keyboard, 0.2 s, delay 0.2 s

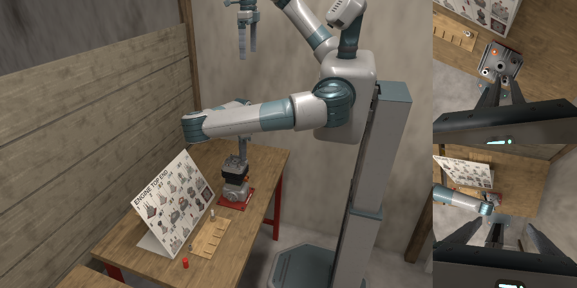R 120 272 1228, 0 100 0, 41 0 91, 128. L 81 739 1132, 0 100 0, -17 0 99, 23. Base. Camera 977, -3 50 86, 100 6 0

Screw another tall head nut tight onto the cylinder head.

L> x23
